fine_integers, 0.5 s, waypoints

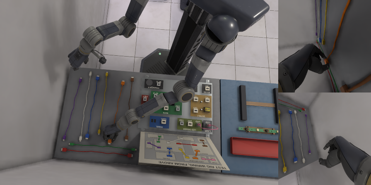R 605 -145 243, 1 -21 -98, 100 4 0, 23, tips 15 21 124, 15 73 126, 6 43 74, -10 40 66, -21 39 60. L 733 242 19, 57 49 -66, -65 76 0, 8, tips 15 -29 124, 16 -60 125, 6 -44 72, -10 -40 63, -21 -39 57. Base. Camera 601 346 1206, -15 -19 -97, -80 61 1
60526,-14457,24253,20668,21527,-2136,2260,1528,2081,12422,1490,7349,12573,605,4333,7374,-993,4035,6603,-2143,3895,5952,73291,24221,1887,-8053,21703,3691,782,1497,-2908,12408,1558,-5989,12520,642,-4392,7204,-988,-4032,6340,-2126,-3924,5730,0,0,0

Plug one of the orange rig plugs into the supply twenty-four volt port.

60358,-14350,24244,20666,21523,-2131,2312,1513,2093,12422,1473,7279,12566,600,4350,7403,-995,4039,6584,-2096,3928,5889,72614,22644,8032,-9523,22506,3185,0,1600,-3705,12304,1656,-5274,12351,650,-4409,6644,-981,-4027,5879,-2078,-3951,5385,0,-1,-5
